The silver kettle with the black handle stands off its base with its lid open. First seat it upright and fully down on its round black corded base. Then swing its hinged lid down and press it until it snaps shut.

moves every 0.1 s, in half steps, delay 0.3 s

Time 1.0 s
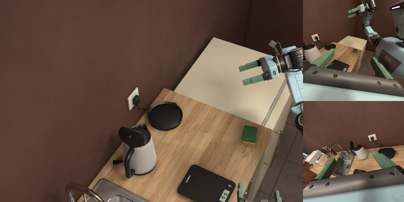C548 R575783536406532494504532595110e641816592 L575802424514525596597515482110e612845352

hold
R486510504502500499500
R467524514504502498495
R451534519506502499500
R446536517508500498500e369572475
R446536512508500498500e381570468
R441544515507502497496e430564473 Le500500500
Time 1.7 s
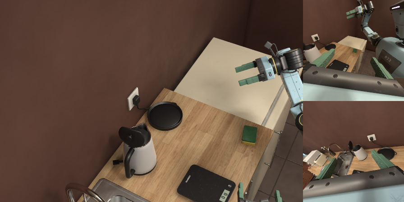C548 R569787538406533495505529595105e630823591 L575802424514525596597515482110e612845352

R430556515512504497500e473558486
R421566511514504496495e492550493
R418572499514504496500e495544494
R421570486514504498495e495526494
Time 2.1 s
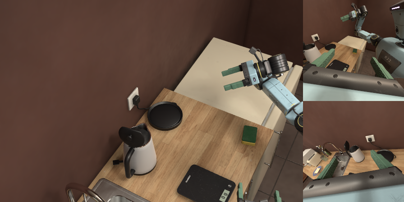C548 R555797541406535498506522597101e613838586 L575802424514525596597515482110e612845352

R425570473516504497500e497504499
R430570464515504495496e476504487
R435570456515504495500e450526468
R437570446516502497495e438540454
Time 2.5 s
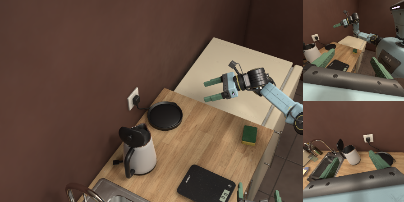C548 R538813538408538505510511599091e612843585 L575802424514525596597515482110e612845352

R442566439516502497500
R447564434515502495495
R447564430515504495500
R447564430514504498495e450520442
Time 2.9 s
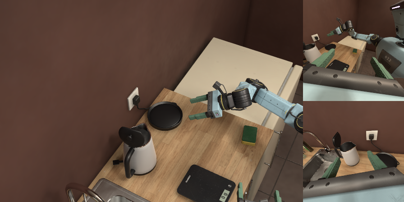C548 R524829527409540512512498599082e599851575 L575802424514525596597515482110e612845352

R446560433514502498500e459496455
R445560435514502496496e456480454
R443560434514502496500e456468454
R437560437515502495495e455454452
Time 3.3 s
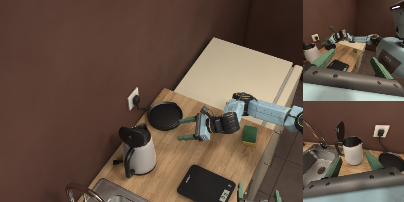C548 R512843511411541519514486598072e587855562 L575802424514525596597515482110e612845352

R433558443514502496500e457454445
R429558452514504496497e461468436
R423558459514504496500e465476430
R424556465513502494500e471488430
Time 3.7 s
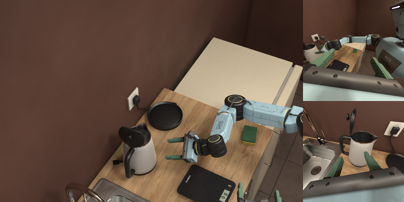C548 R498856497413541526516474595063e577847550 L575802424514525596597515482110e612845352

R429548476511502495500e477494433
R440538486507502497500e485496445
R458526491504500498500e491494462
R474518497502500499500e493488475
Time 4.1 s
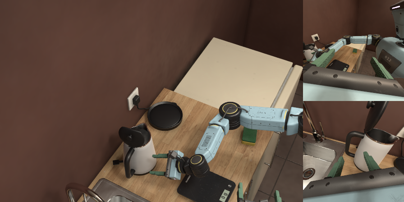C548 R482868489415541533517463591060e570844533 L575802424514525596597515482110e612845352

R489508501
hold
hold
hold
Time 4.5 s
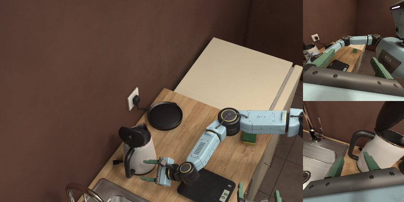C548 R475872487415540534517460590060e569842527 L575802424514525596597515482110e612845352

hold
R480510505e496494486
R460518510501500502500e494490474
R446522512502500504500e496490462
R441524515502500504500e494494450
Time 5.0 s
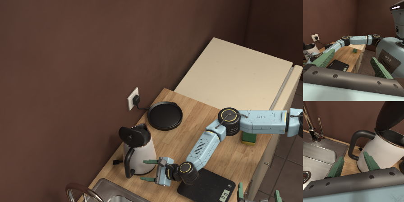C548 R475872488415540534517461590060e569841526 L575802424514525596597515482110e612845352

R442524518e496498444
R447524518e501502440
R458516515e503508445
R470510512501500502500e505512449
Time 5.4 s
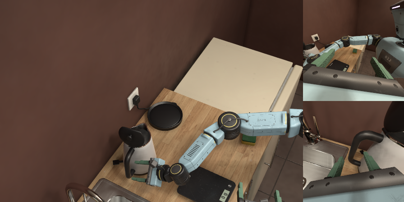C548 R463877491414538535518460590060e567840516 L575802424514525596597515482110e612845352

R483506506
hold
hold
R501502502500500500460
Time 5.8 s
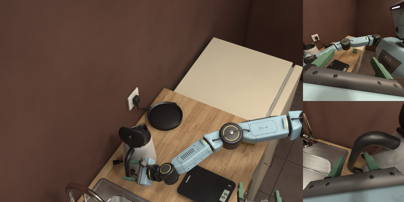C548 R454881494414537535519460590060e568842505 L575802424514525596597515482110e612845352

R501500502500500500460
R500500500500500500460
R500500500500500500460
R500500500500500500490
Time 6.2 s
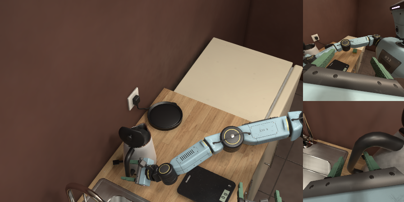C548 R454881494414537535519460590051e568842505 L575802424514525596597515482110e612845352

R501500502502500499490
R501500502504500498490
hold
hold
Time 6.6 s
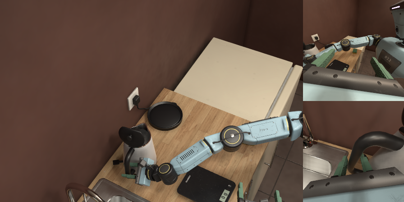C548 R454881494414537534519461590037e568842505 L575802424514525596597515482110e612845352

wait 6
R502488504
R505474506
R511454510504498498500
R520438515506496499500
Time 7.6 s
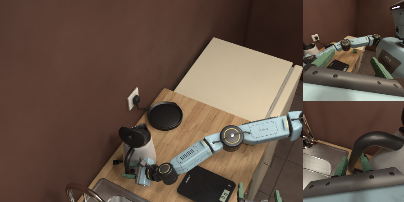C548 R454881494414538534519461590037e568842506 L575802424514525596597515482110e612845352

R540438519509492500490
R557450526511490499490
R572470535510488498490
R581484537508486498490
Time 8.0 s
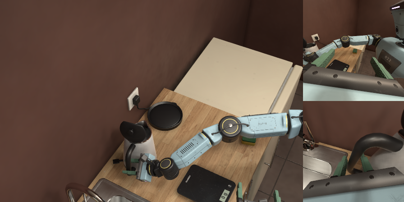C548 R457873496413538531517464592039e567833522 L575802424514525596597515482110e612845352

R584490542508484498500
R579490547508484498500
R575490555509482500500e557488597
R568492561507480501500e563494592
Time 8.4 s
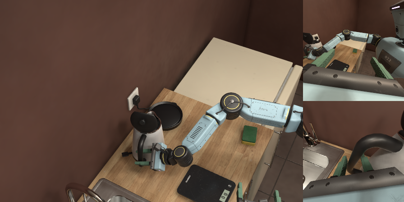C548 R473869504410538522508465593039e575828547 L575802424514525596597515482110e612845352

R559492569507480501500e573502589
R552490577509480500500e578506581
R545490581509482500500
R537492584510482502500
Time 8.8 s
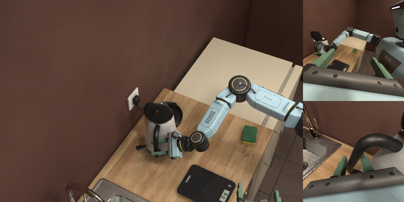C548 R489869517408538509495466594040e589828569 L575802424514525596597515482110e612845352

R530494583510482502500
R523494582510484502500
R515494575511486504500
R509494571511488504500
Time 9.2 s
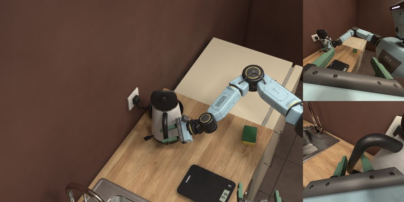C548 R498869534408538496482468593040e608831584 L575802424514525596597515482110e612845352

R504496565511490504500
R500498557512494503500
R499502545513496500490
R498506538513496500490
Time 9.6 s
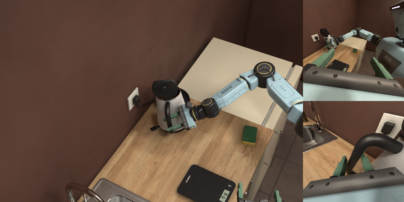C548 R501869549408537486473469591042e619833589 L575802424514525596597515482110e612845352

R498504528514498502490
R498504519516500501490
R498504514515498499490
R499504512513498500490
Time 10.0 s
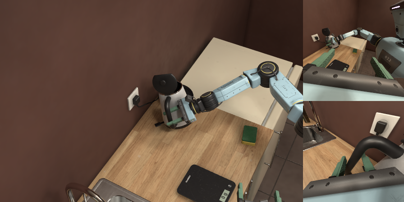C548 R501869555408536483471470591046e621834589 L575802424514525596597515482110e612845352

R499502512513498500500
hold
hold
hold
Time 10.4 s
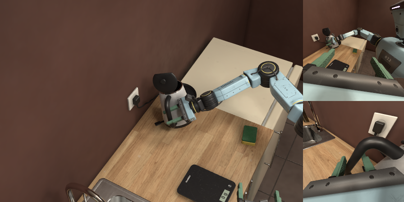C548 R501870557408537485472467590045e621834589 L575802424514525596597515482110e612845352

R500494496
hold
hold
R496494486510498502500
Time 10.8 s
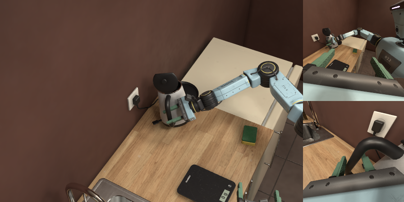C548 R501870558408537485472467590045e621834589 L575802425514525596597515482110e612845352

R493490475514498502500
R487486462519498502500
R483484455521500503500
R477486447523504502500
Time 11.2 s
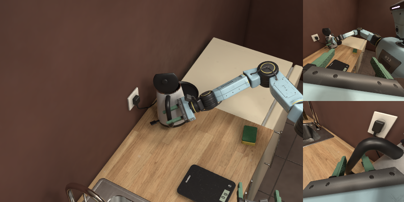C548 R500870556408537485471466589044e619834589 L575802425514525596597515482110e612845352

R473490442523506502500
R466494437521508503500e433482461
R459498435519510502500e424482452
R455498433519510502500e423484444
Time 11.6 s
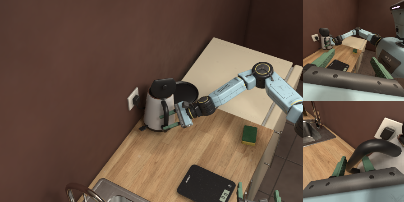C548 R495869545408538490472457586044e609832584 L575802425514525596597515482110e612845352

R454500435519510502500e427490439
R453498438516510501500e428492432
R453500443513510500500e433492428
R455496446511510499500e438494425
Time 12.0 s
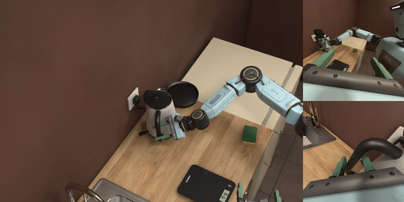C548 R486870531407538500480451584045e593829572 L575802425514525596597515482110e612845352

R460496453511512499500e449496429
R467494463512512501500e459498437
R475492470512510501500e468498446
R484494481e480496463
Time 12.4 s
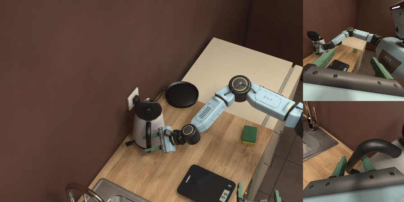C548 R474872518408539508486449585045e580828557 L575802424514525596597515482110e612845352

R490494489512502501500
hold
R502490499513500500500
R504492500514500498500
